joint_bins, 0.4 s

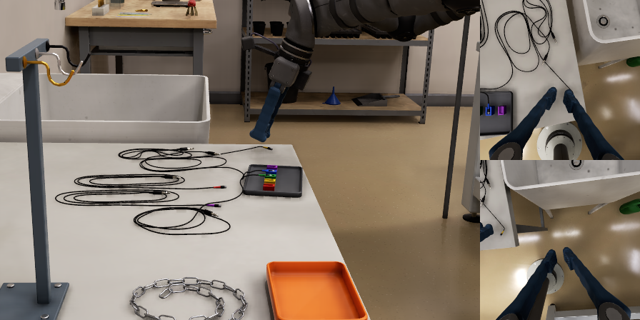R joints 49 42 -32 99 111 -142 86, 579 -330 948, 18 0 -98, 1 -100 0, 15. L joints 86 -3 -106 57 99 -69 63, 673 -104 864, 33 -13 -93, -37 -93 0, 16. Camera 876 1293 1231, -11 -95 -29, -99 11 2

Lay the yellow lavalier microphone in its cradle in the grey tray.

128 128 128 128 128 128 128 31 125 118 131 115 130 125 122 33
